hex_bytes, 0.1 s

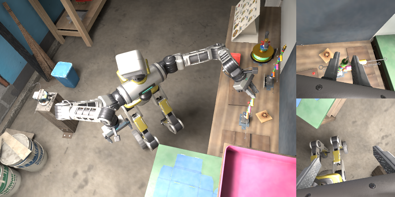R -339 1034 452, 0 100 0, -83 0 -56, 110. L 355 1068 634, 58 71 -41, -58 0 -82, 25. Base. Camera 1388, -16 84 52, 98 19 0

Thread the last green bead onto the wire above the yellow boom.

800800800800800800000800800800800800800B96800800800
